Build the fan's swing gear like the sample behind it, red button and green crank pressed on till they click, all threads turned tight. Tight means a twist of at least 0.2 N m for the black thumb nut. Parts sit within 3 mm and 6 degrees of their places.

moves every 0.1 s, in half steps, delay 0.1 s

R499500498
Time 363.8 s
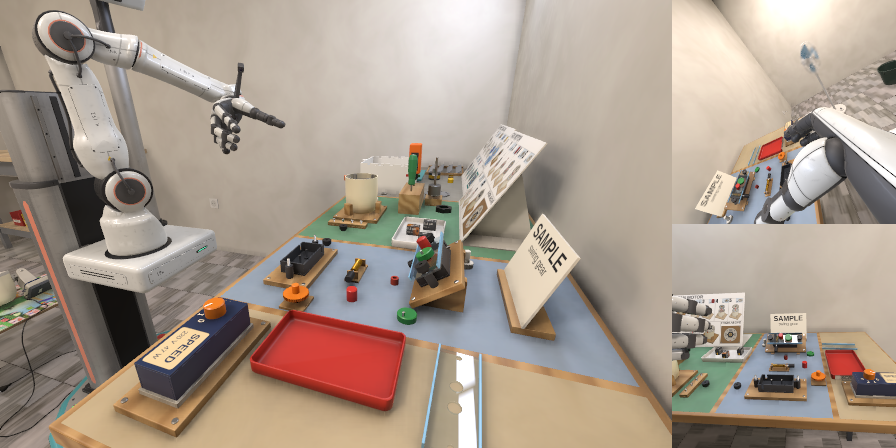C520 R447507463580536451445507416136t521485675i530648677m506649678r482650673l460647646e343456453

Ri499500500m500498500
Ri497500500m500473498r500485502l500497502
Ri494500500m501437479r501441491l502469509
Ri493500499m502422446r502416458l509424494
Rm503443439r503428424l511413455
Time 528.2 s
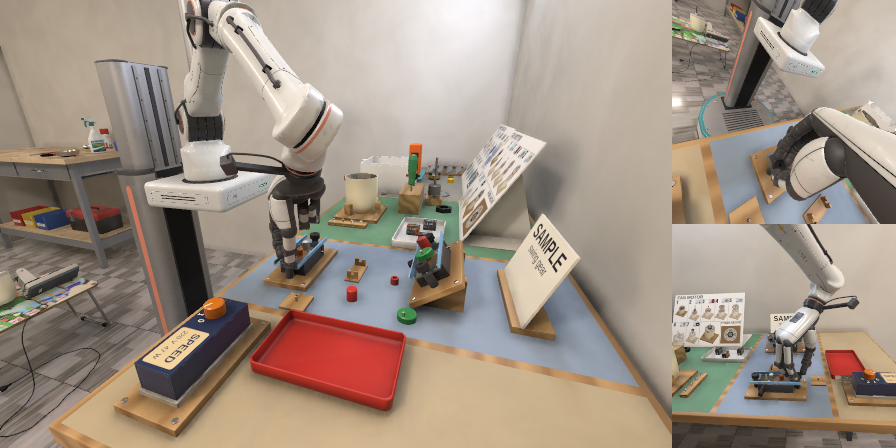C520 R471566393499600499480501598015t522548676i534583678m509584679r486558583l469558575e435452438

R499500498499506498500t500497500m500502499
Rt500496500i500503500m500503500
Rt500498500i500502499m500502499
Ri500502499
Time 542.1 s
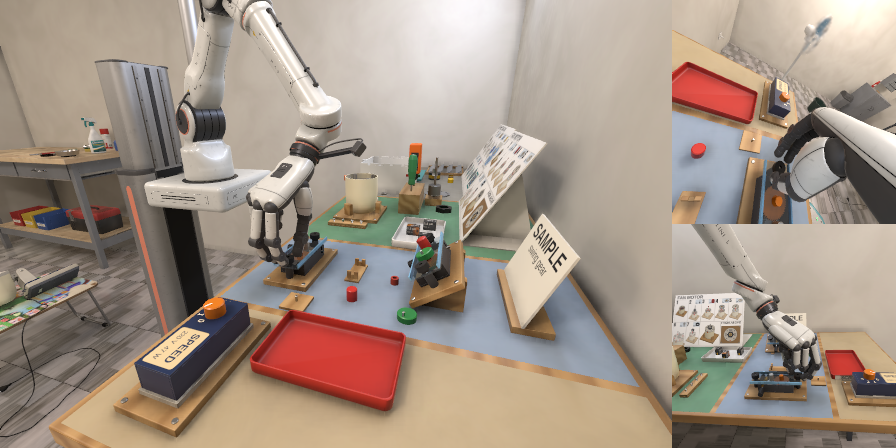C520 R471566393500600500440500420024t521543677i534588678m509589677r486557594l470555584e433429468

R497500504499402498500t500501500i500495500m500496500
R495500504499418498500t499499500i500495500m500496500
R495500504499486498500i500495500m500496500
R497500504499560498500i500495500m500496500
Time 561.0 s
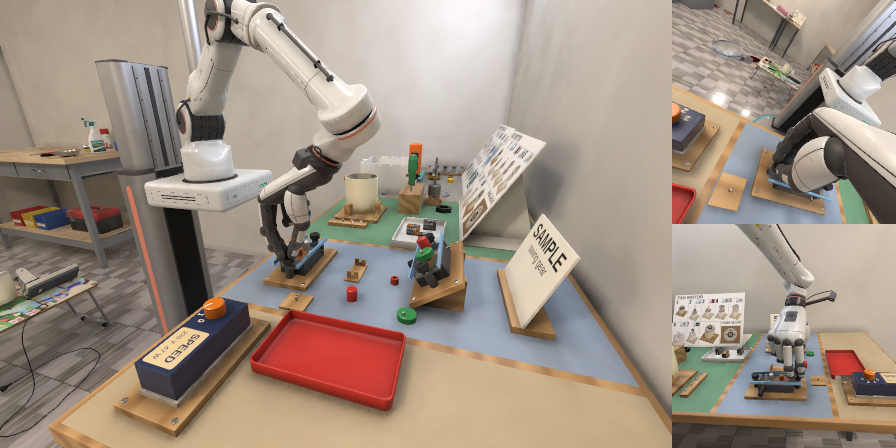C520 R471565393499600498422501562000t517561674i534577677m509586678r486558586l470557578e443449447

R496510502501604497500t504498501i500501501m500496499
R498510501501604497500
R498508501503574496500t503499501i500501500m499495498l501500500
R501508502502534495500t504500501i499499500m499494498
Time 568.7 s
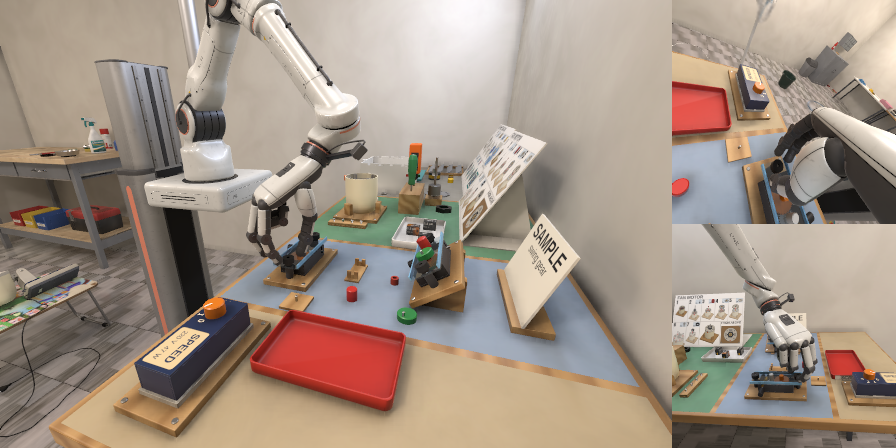C520 R471565394501600499409500459032t521538677i534592678m509592678r486558590l469555580e439434464

Rt500503500i499500500m500499500r500500503l501500503
Rr500500501l501500501
R498500501i500502500
hold
hold
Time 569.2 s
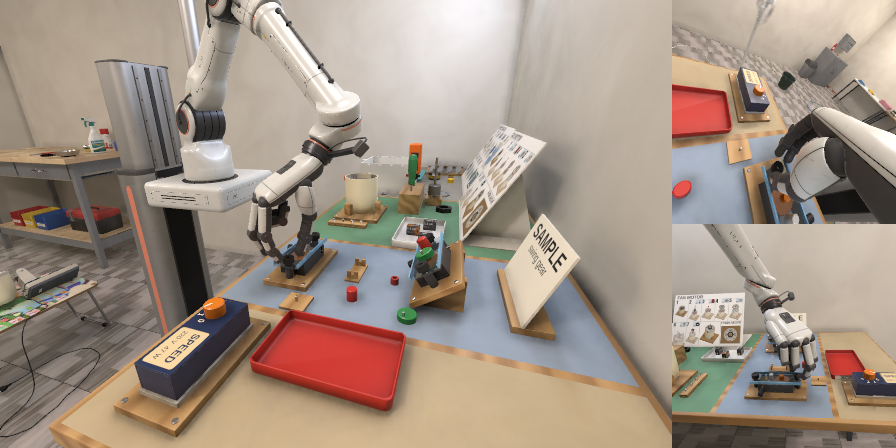C520 R471564393500600499409499459028t522542677i533591678m509591678r486557594l470555584e439434464

hold
R498500501502458499500
R499504503502416499500
R498502505500402500500
R499504503499402498500
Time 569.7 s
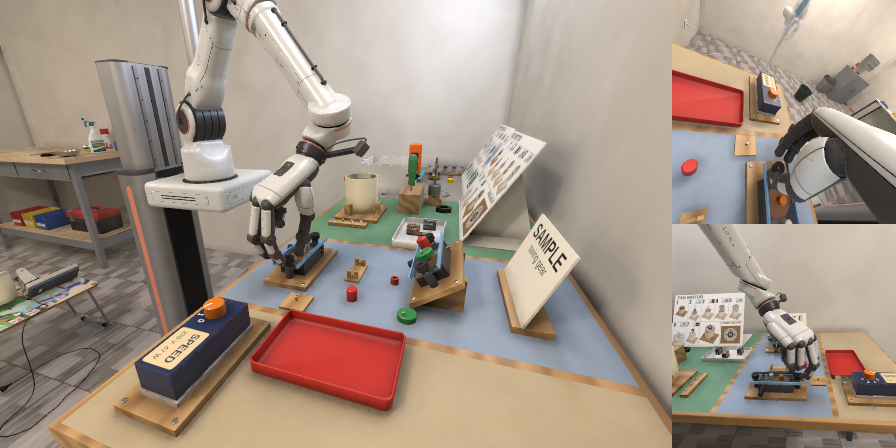C520 R471565393500600500425500433028t522542677i533591678m509591678r486557594l470556584e435430467

R498506501499400498500
R495508504499408498500t500505500i500498500m500497500
R496506506499442498500t500507500i500496500m500495500
R498502505499480498500m500495500
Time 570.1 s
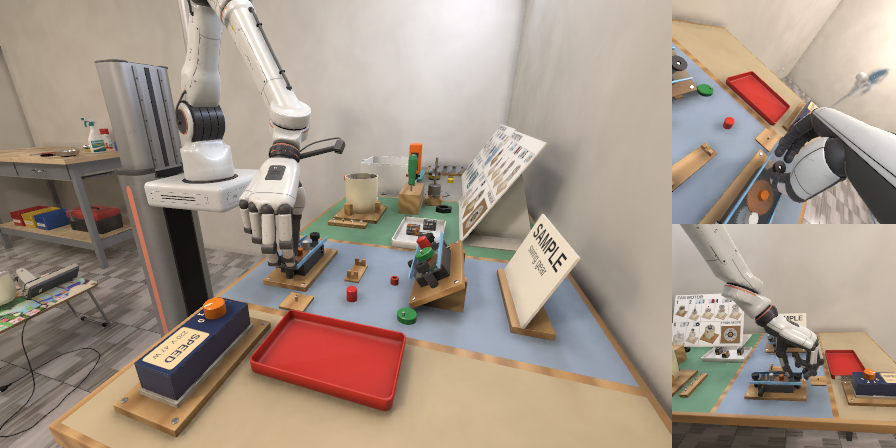C520 R471567393500600500488500401027t522542677i533591678m509591678r486557594l470556584e423423473

Rt500501499i500496500m500495500
Ri500495500m500495500
Ri500496500m500495500
Rt500512497i500497499m500496498
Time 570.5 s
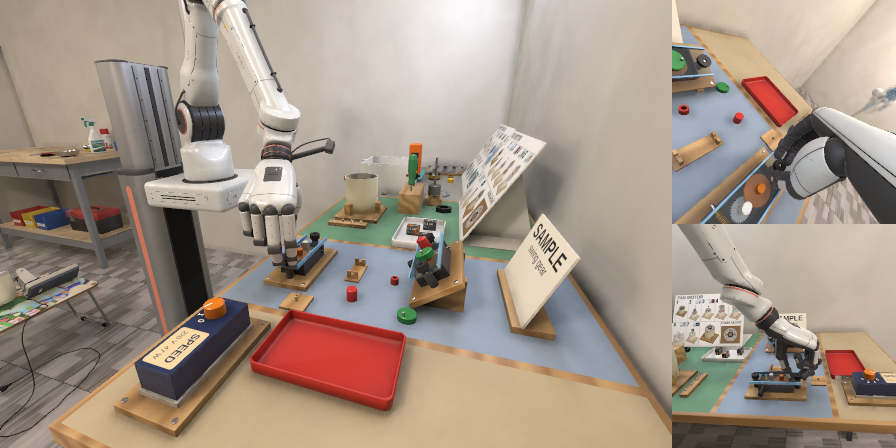C520 R471567394501600500497500400019t522545677i533586678m509585678r486557594l470556584e421422473

Rt503531490i498489496m499488494r500500496l500500497
Rt505548479i497481491m499480488
Rt507551475i496478490m499477487r500500496l501501496
R500498500500502500500i496477490m499476487r500500496l501501496
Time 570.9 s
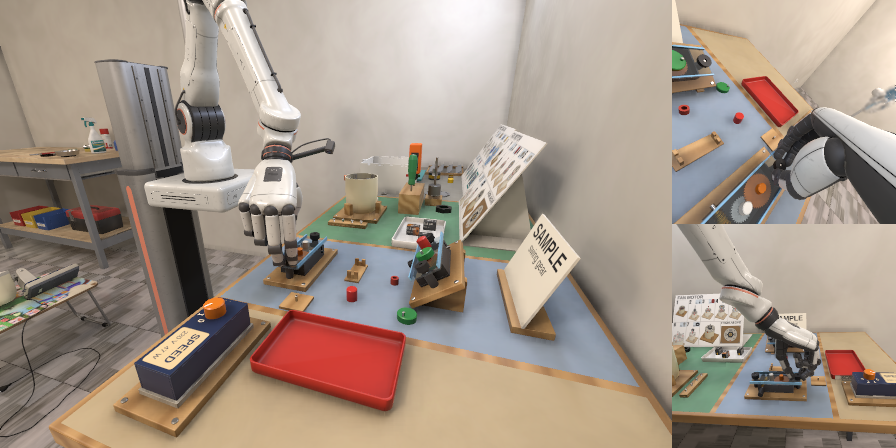C520 R471567394501600500497500400013t521549676i533584677m509583678r486557590l470556582e422422473

R502498499500514500500r500500496
R502498499500530500500t507549476r500501496l500501497
R504498500500536500500t507550476r500501496l500501497
R504498500500538500500
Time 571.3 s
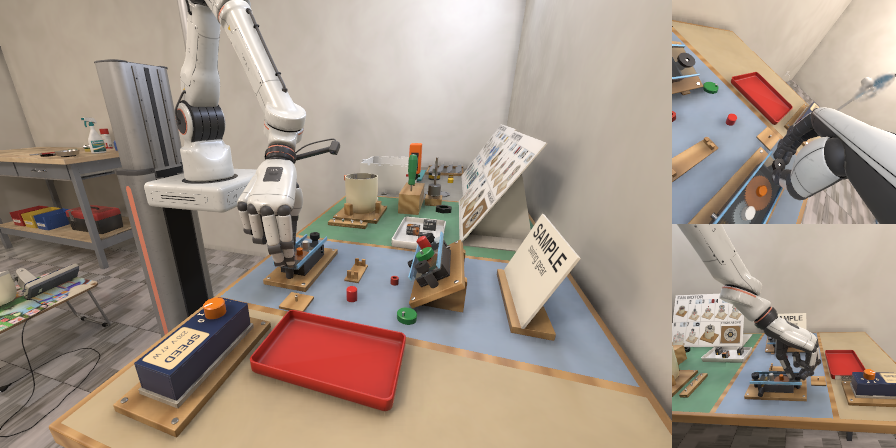C520 R470567394501600500483500402014t520549676i534583677m515584678r486558586l470557577e423423473

R503498501500538500500t511550475i496479491m492474486r499501496l500501497
R500498500500538500500
R498498501500538500500t514550476i496480492m494472486r499501497l500501497
R497496499500538500500t515549476i495478491m502481490r500502498l500501498
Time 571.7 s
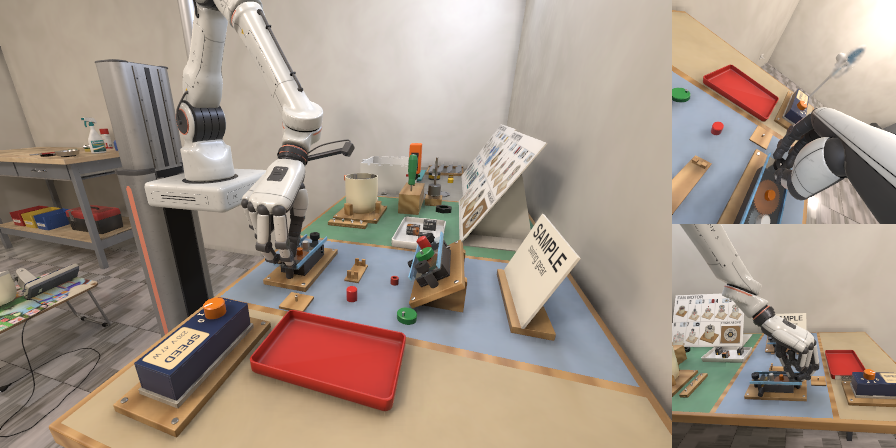C520 R471567395501600500457500410009t516551675i534583677m504579675r486559582l469558574e428425471

R497498499500538500500
R497498499500538500500
R499498498500538500500t516547476i495477490m499478489r499501499
R499498498503538501500
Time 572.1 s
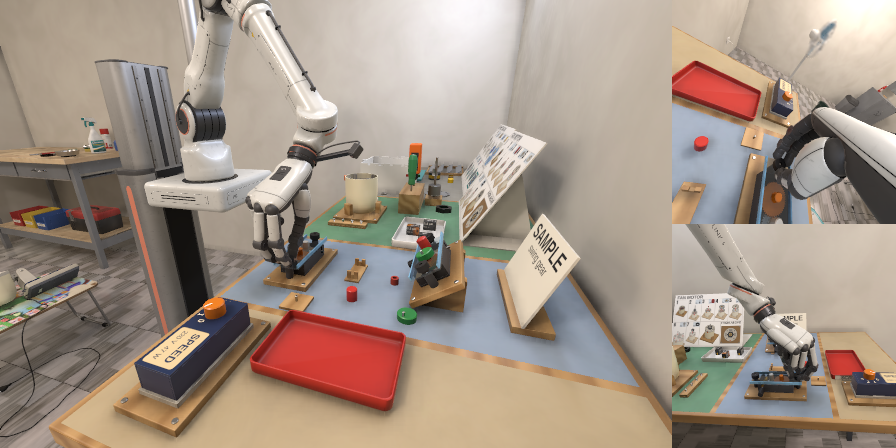C520 R471567394501600499434500425010t515551675i535583677m510582677r486560580l469559572e433428469

R497498499502540499500
R498498501500540500500t519547476m497476487
R498498501500540500500
R496498502502538499500t521547476m499477488
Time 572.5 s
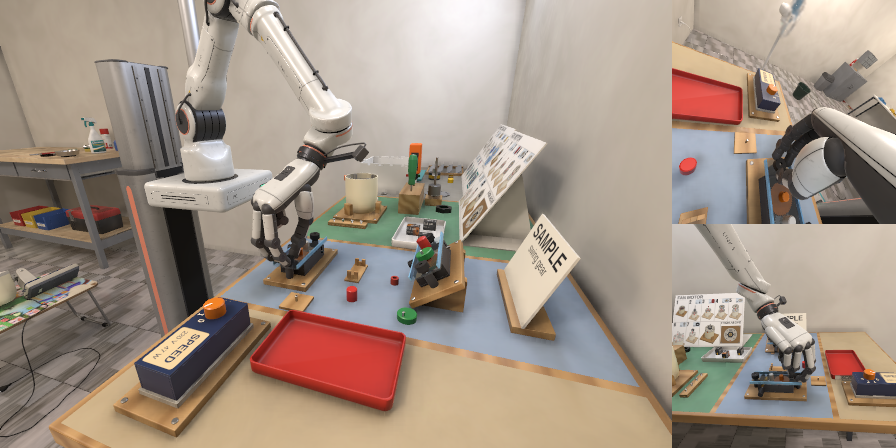C520 R472567394501600499416500445008t513552674i536580676m507583677r485561580l469559572e437432466

R493496508503526501500t525547476m501478489
R495496507503514501500
Rt526547476i492478490m499477489
hold
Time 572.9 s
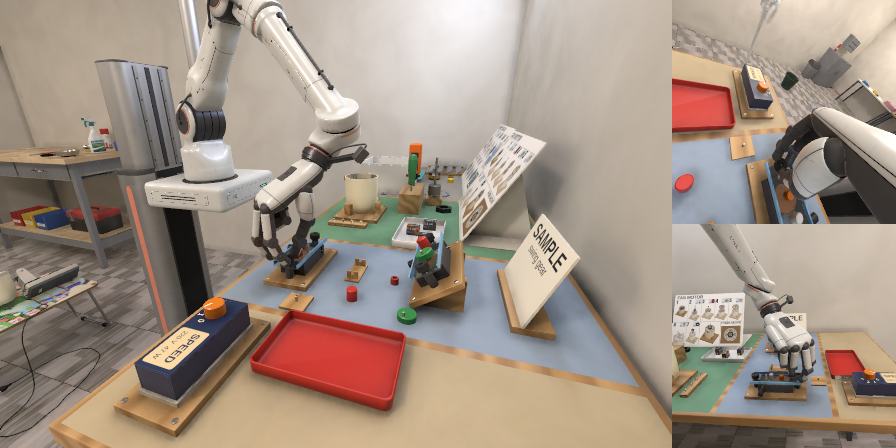C520 R472567394501600499410501457007t511553674i536580676m507582676r485561580l469559572e439434464

Rt515544479i494482492m500478489
Rt509533487i497484494m499490495r500499502l501499502
Rt506508497i500495498m500504500r500499505l501498505
Rt507490502i500503500m502516504r501497512l502496509
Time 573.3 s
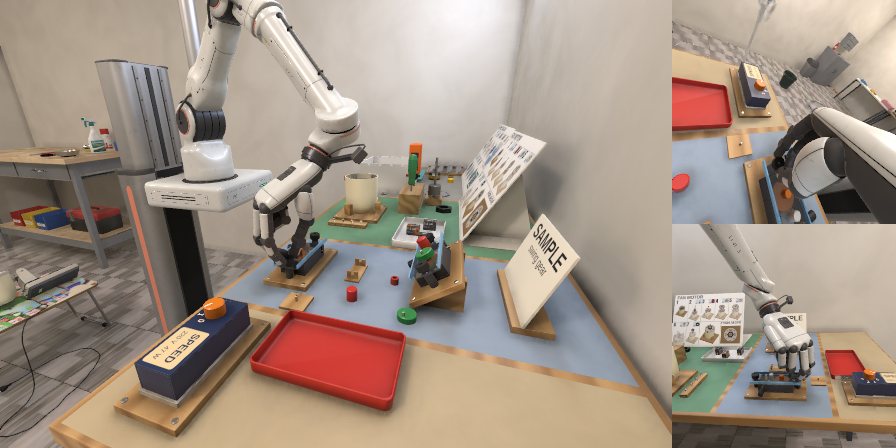C520 R471567395501600499409500458005t515554674i534587678m507575674r485560581l469559573e439434464

Rt507487502i500504500m501517504l501497509
Rt506487502i499504500m501517504
Rm501514504r500500503
Rt501496501i500501500m501512504r500500502l500500502
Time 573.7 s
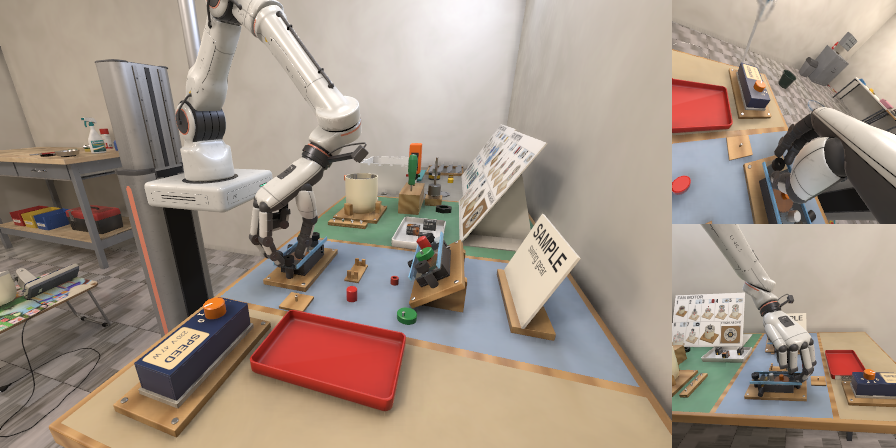C520 R471567395501600500409500459024t521543676i534591678m509587675r486557592l470555583e439434463

R497502499500492500500m501512504
R498498496500458500500t501496501i500499500m501512504
R499494494500422500500m501512505
R497494499499404498500t501497501
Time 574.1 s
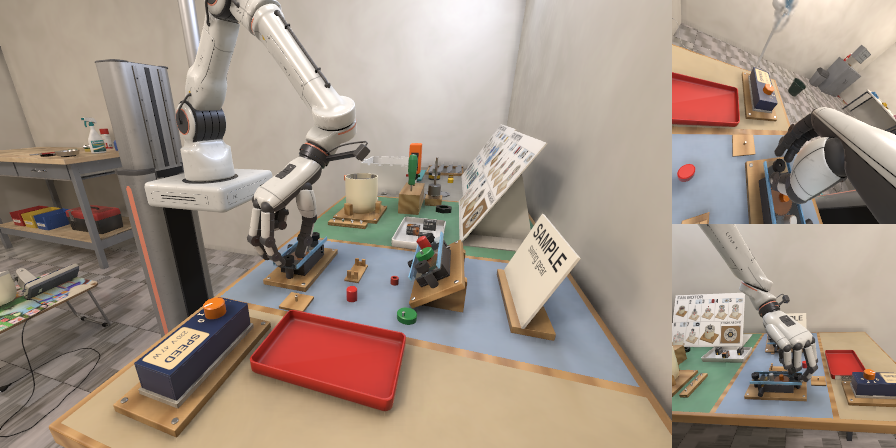C520 R471566394500600500420500441031t522541677i534591678m509594678r486557593l469555584e438433465

R496496500499400498500t500506499i500498500m499497499
R496502502497398499500t500514497i499495499m499489496r499500496l501501497
R497508504499406498500t499504500i500498500m499490498r499500500l501500500
R497508508499442498500t499498500i500496500m500494499r500500501
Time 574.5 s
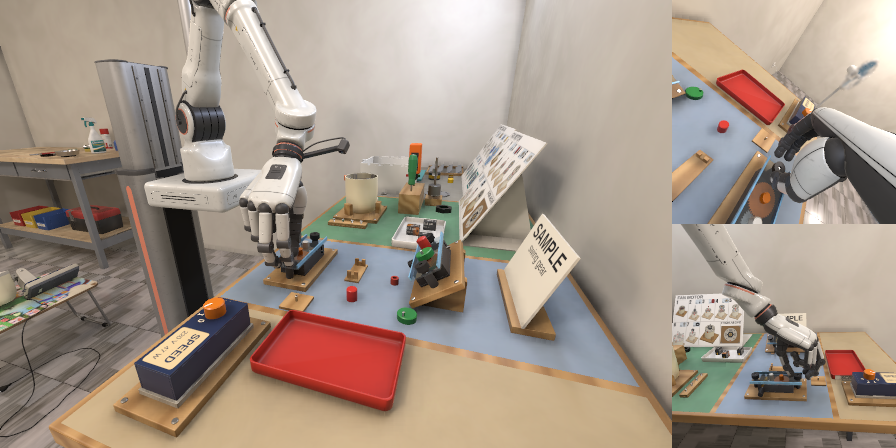C520 R471566393500600500481500402024t523545676i533588678m509593678r486557592l470556583e426424472

R495504504499480498500i501497501m500496501l500500502
R499500503i500496500m500495500r500500501
Ri501500500m500495500
Ri500501500m500494500
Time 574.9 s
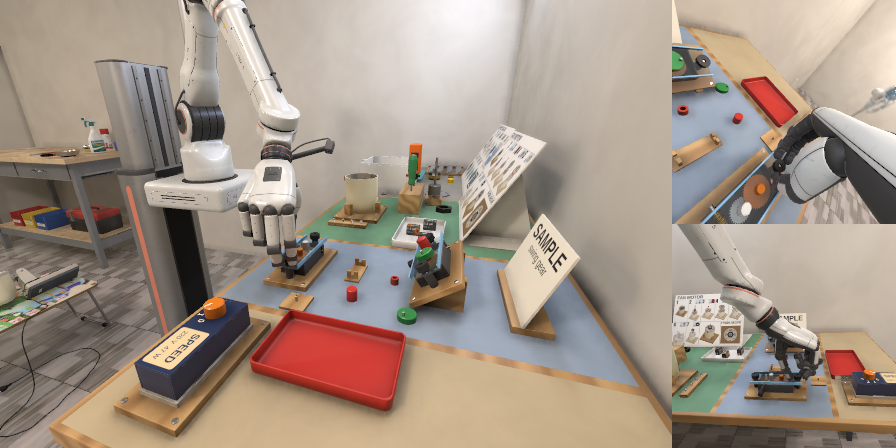C520 R471567394501600500497500400022t521542676i533585678m509587678r486557594l470555585e421422473

Rm500495500
Rm500495500
Rt500507499i500497499m500497498r500500499l501500499
Rt502522494i499489497m499490495r500500496l501501497
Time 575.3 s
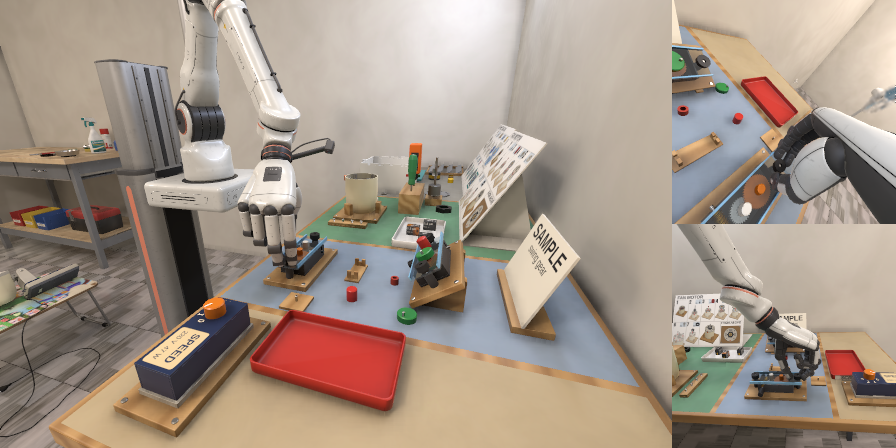C520 R471567394501600499497499400021t521542676i533585678m509583679r486557594l470556585e421422473

Rt504539485i497481493m499482490l501500496
Rt506546478i496476490m498477487r500500496l501501496
R501498502500502500500t506545479r500500496l501501496
R500498500500514500500t507545479i495475490m499476488r500500496
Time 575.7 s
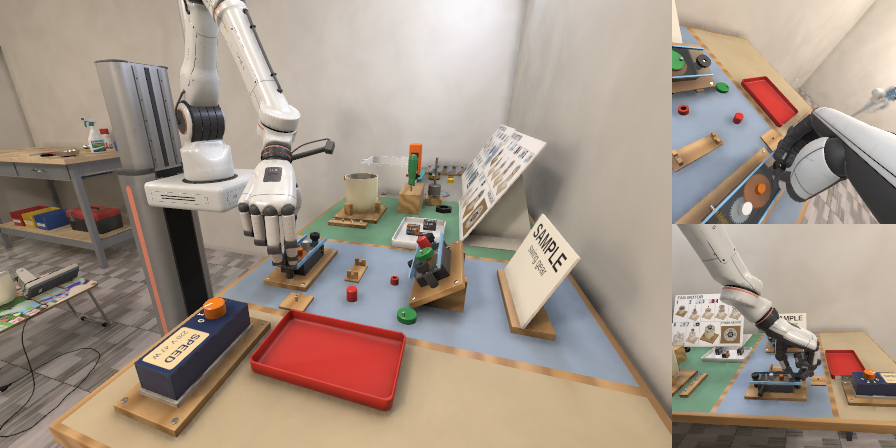C520 R471567394501600499497499400011t521549675i534583677m506580677r486557589l470556580e422422473

R502498499500528500500t506544479i495474489m502480490r500501496l500501497
R501498497500536500500m503486493r500501496l500501497
R501498497500538500500t507544479r500501496l500501497
R501498497500538500500
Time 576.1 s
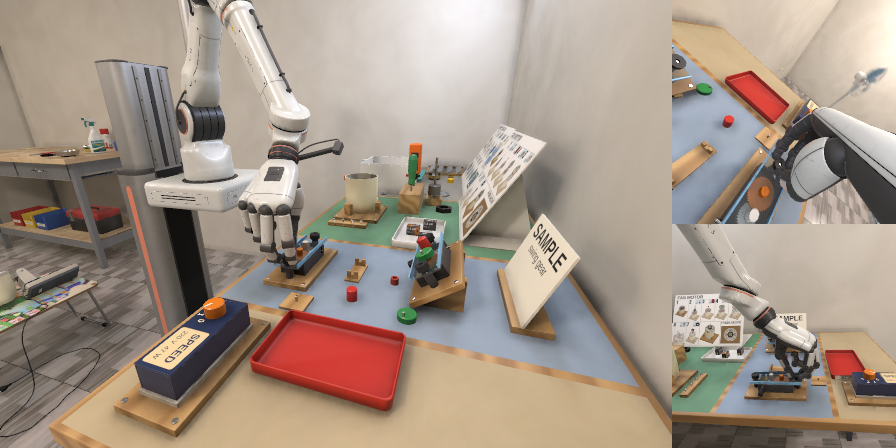C520 R470567394501600499476499403008t519550675i538582677m507576675r486558584l470558576e424423473

R504498498502538499500t508544479m500483491r500501497l500501497
R504498498502538499500
R504498498500538500500t513543479i491475488m498482490r499502498l500501498
R506498499500536500500
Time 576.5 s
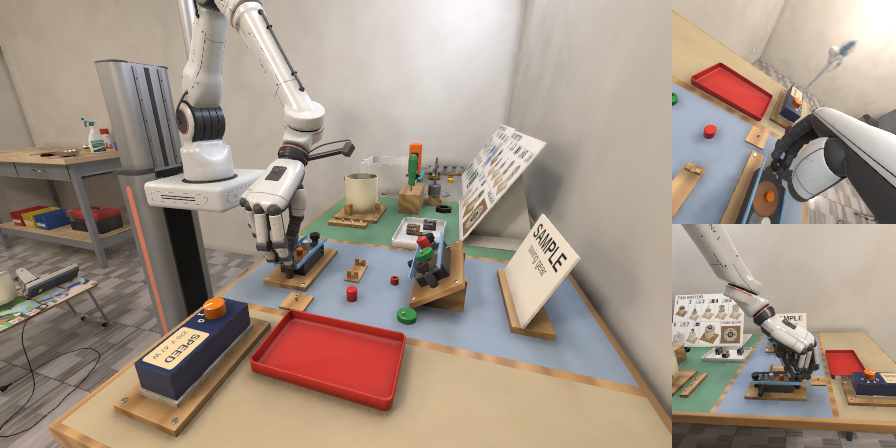C520 R470567394501600499450500413006t514552673i538581677m511578676r486559581l469559573e429426471

R506498499500536500500t517541480i491475488m496481489r499502498
R504498500502538499500t520540481i491474488
R503498501502538499500
R499504503500538500500t515529486i495478490m501479488
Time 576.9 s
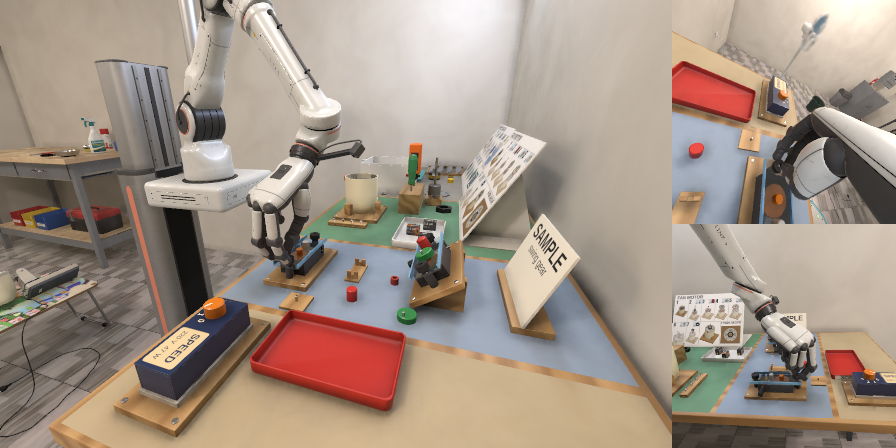C520 R471566394501600500428500430000t510563669i533582677m506578677r485561579l469559572e434429468

R499504507500540500500
R506506504500538500500t515533484i497473489m501481490
R507506501500534500500
R505504502499522498500m500478489
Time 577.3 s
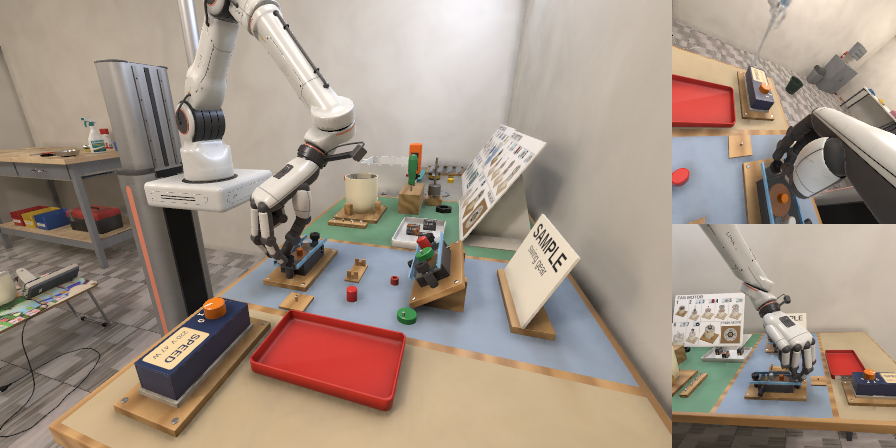C520 R470566394500600500412500453000t511565669i533582677m506573675r485561579l469559572e438433465

R504504503t516531485i496471488
hold
Ri495470488m500479488
R506504499500496500500t514529486i491474489
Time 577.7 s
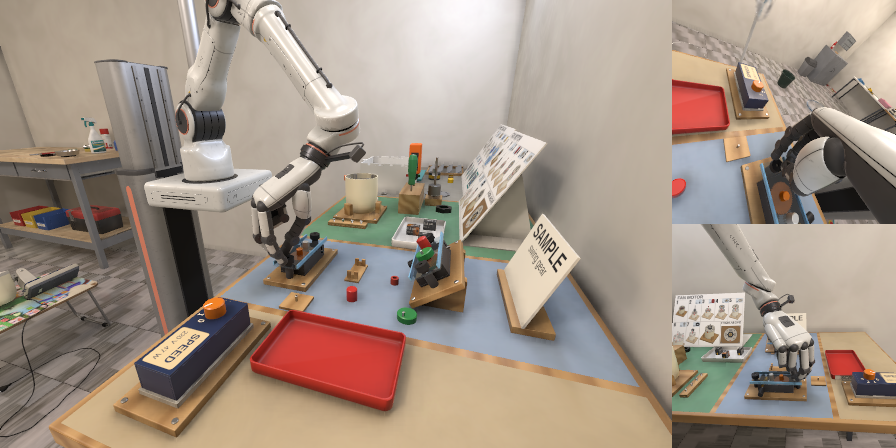C520 R470566395500600500409500460000t513567669i539580678m507572676r485561579l469559572e439434463

R507504496500488500500t511518493i489481492m500489493r500499502l501499502
R509504496499478498500t508494503i490498498m500505499r500498505l501498505
R509504496499474498500t507477507i494508500m500517501r500497511l502496509
R506502499499474498500t509473507i499510499m500518501r500498507l501497509
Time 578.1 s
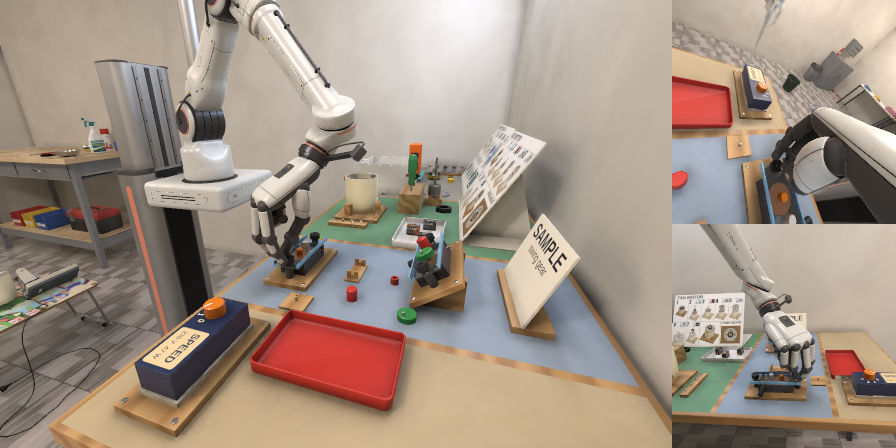C520 R470566395500600500413500451000t512567670i536582678m509575676r486559583l469558575e438433464

R506498499499478498500t511469508i499509500
R503500501499484498500t512472506i498506500m500504500r500500503
Rt504491501i498501500l500500502
R498496501500498500500t499503500m500500501r500500503
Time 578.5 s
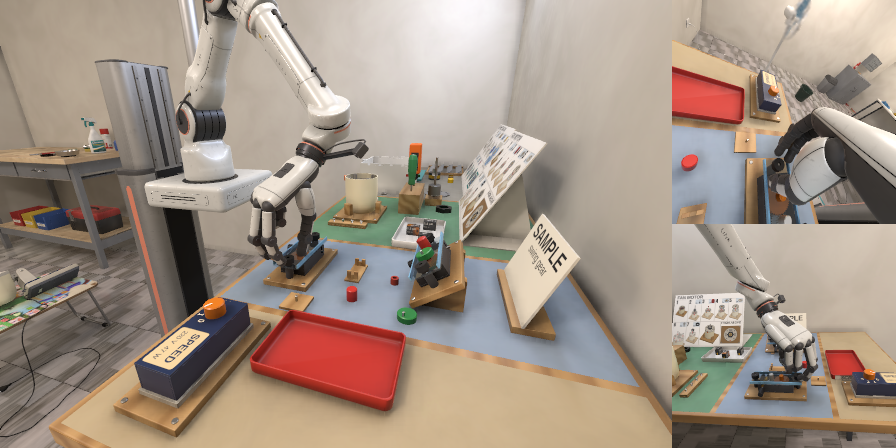C520 R471566395501600500420500439033t523536677i534592678m509591677r486557590l470555583e436431467

Rt499505500r500500503
Rt499511498i500498499m500498499r500500501l501500500
Rt500518495i499494498m500494497r500500497l501501497
R496486500t499501500i500500501m501500500r500500501l501500500
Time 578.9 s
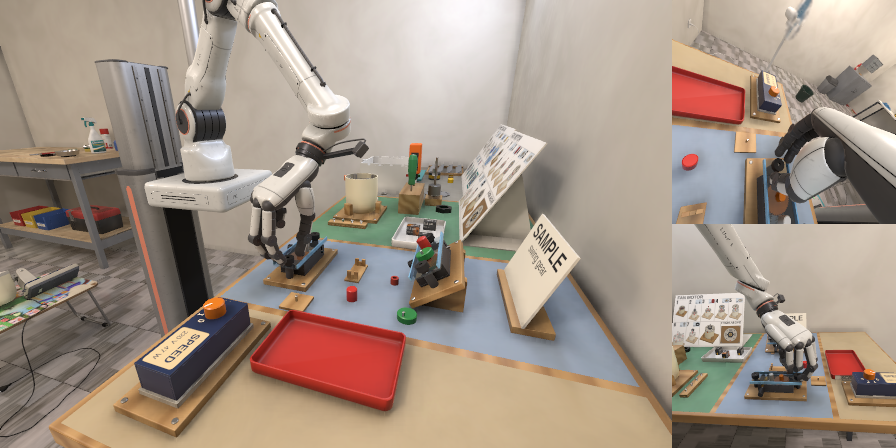C520 R471566395500600500421500439025t522544676i533590677m509590677r486557593l470555584e436431467

R496472500m500502501
R498460501
R498458501
R498464501
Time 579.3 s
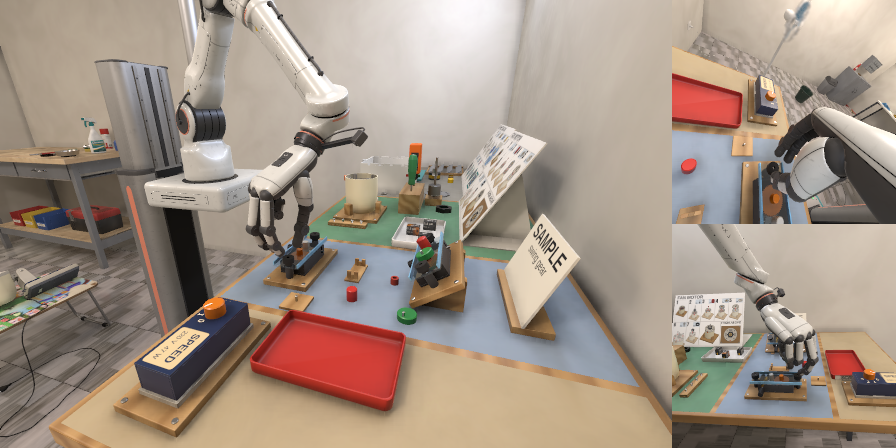C520 R471559394501600500421500439026t521543677i533591678m509590678r486557594l470555584e433429469

R498474501
hold
R498496501
hold
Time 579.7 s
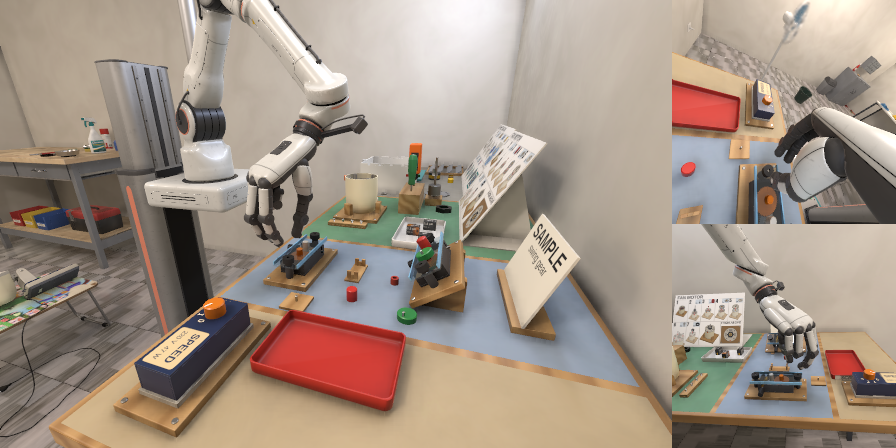C520 R471555395501600500421500439026t521543677i533591678m509590678r486557594l470555584e431427470

hold
Rt500498500i500503500
Rt500486502i499517503m499491495
Rt500466503i497537503m498474467
Rt500452500i492545500m499472444
Rt501457497i493540495m500484440
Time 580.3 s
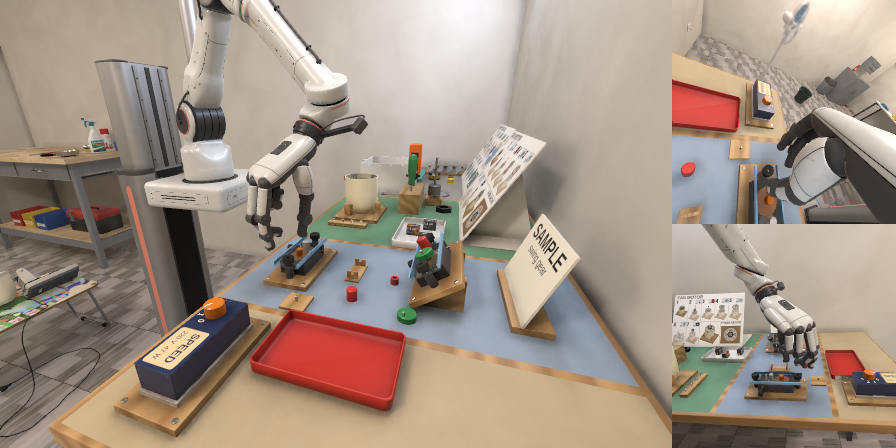C520 R471555395500600500421500439052t521520680i532618682m508570657r486557594l470555584e431427470

Rt501473495i494522494m501496465
Rt500488497i495509497m502499487
Rm501500494
hold
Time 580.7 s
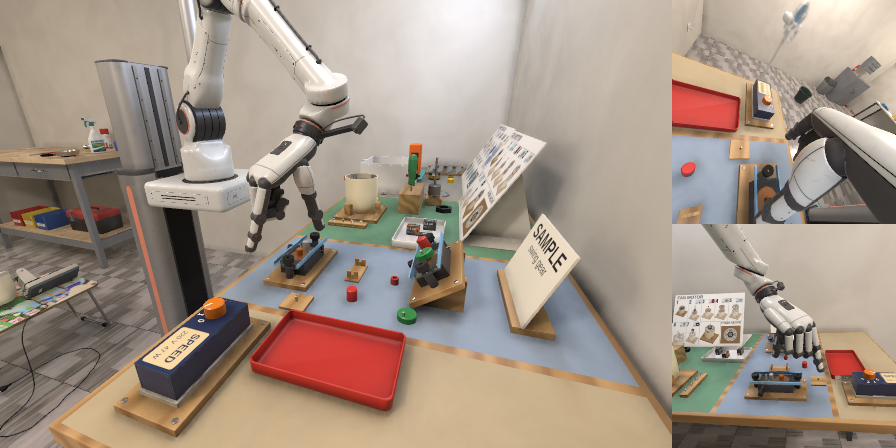C520 R471555395500600500421500439096t522485675i523645678m508561610r486557594l470555584e431427470

hold
R498486501t500506501i499493501
R498472501t500512501i499488501
R498462501t500516501i500489500
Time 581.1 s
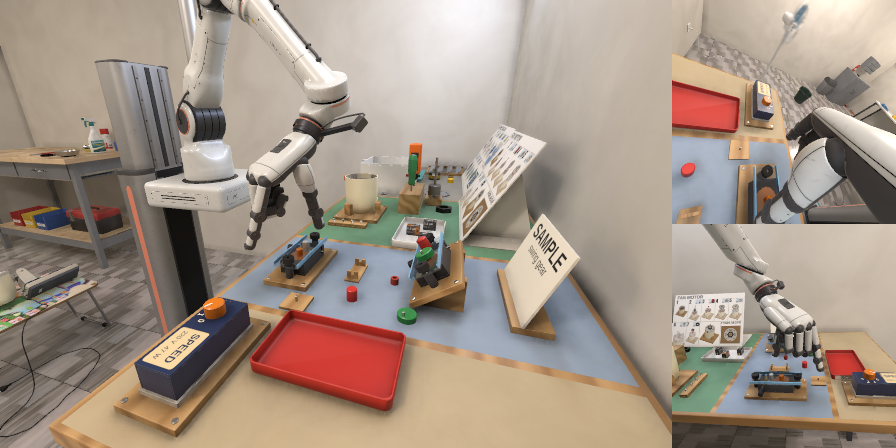C520 R471553394501600500421500439092t521488676i521640679m509562606r486557594l470555584e431426471

R498464501t500513501i500493499
R498468501t500513500i500493499
R499474503t500513500i500489500
R499486503t500511500i500489500
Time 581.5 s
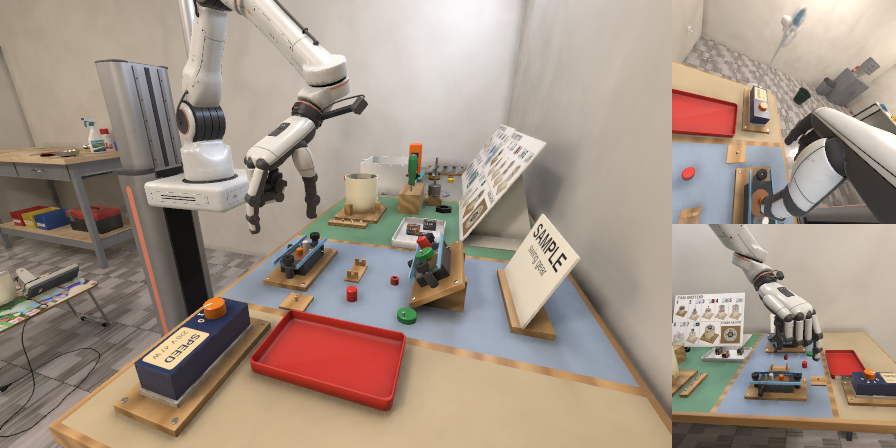C520 R471546395501600500421500439068t521506677i521629678m509562606r486557594l470555584e428424473

Rt500511500i500488500
Rt500510500i500488500
Rt500509500i500488500
Rt500509500i500488500
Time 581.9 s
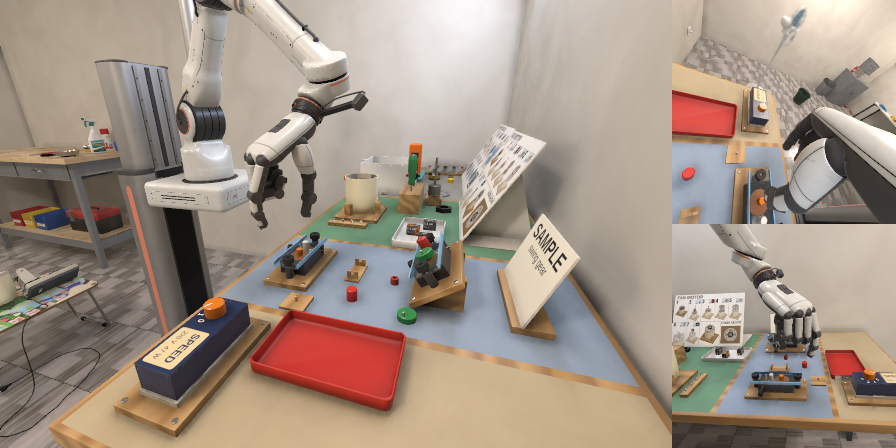C520 R471545395501600500421500439047t521519677i521613678m509562606r486557594l470555584e427424474

Rt500509500i500495500
Rt500508500i500495500
Rt500504499i500492499m500500499r500500499
Rt502520496i503475495m500500496r500500496l500501497
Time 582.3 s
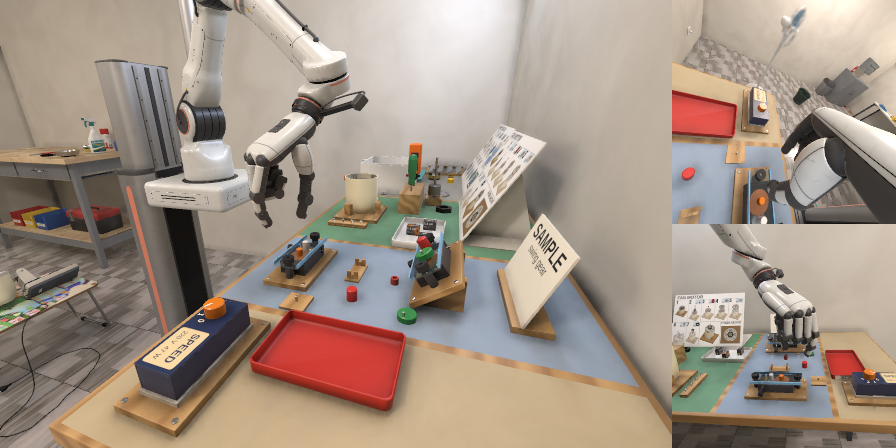C520 R471545395500600500421500439032t521529677i521605678m509561605r486557594l470555584e427424474

Rt500503500i500497500m500501500r500499500l500501500
Rt499498501i499506501r500500501l500500501 B500496500
Rt499490502m500500503 B500489500
B499481500
